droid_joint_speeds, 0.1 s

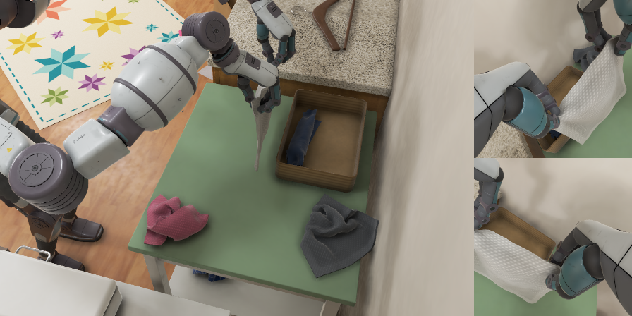R joints 113 27 -70 93 -125 85 -121, 849 5 278, 0 6 -100, 100 5 0, 0, tips 21 48 152, 30 70 154, 6 69 153. L joints 147 44 -119 93 92 -46 28, 854 190 276, 0 -1 -100, -93 37 0, 0, tips 21 -52 152, 29 -69 155, 6 -66 153. Torso joints 407. Camera 1004 -855 1079, -16 63 -76, 97 23 -1

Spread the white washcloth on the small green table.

[0.03, -0.04, -0.07, -0.04, -0.05, 0.01, -0.10, 1.00, 0.000, 0.000, 0.000, 0.000, 0.000, 0.000, 0.000, 0.000, 0.000, 0.06, -0.05, -0.12, 0.06, -0.25, -0.04, 0.58, 1.00, 0.000, 0.000, 0.000, 0.000, 0.000, 0.000, 0.000, 0.000, 0.000, -0.002]
